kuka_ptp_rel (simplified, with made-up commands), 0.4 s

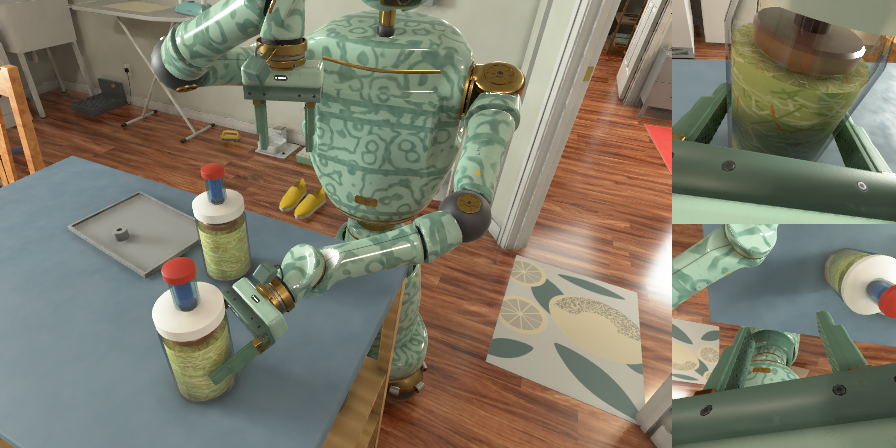R joints 113 16 -66 89 -149 160 172, 473 -61 309, 0 0 -100, 27 -96 0, 60. L joints 77 3 -87 62 -6 -35 -83, 717 -100 66, 85 -48 -23, -50 -87 0, 93. Torso joints 250. Base. Camera 1023 205 594, -77 -25 -59, -33 94 3

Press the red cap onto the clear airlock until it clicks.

L: PTP_REL {A1 0.38, A2 -0.81, A3 -0.07, A4 -1.80, A5 -0.19, A6 1.14, A7 -0.06}
L: GRIP(86.1)
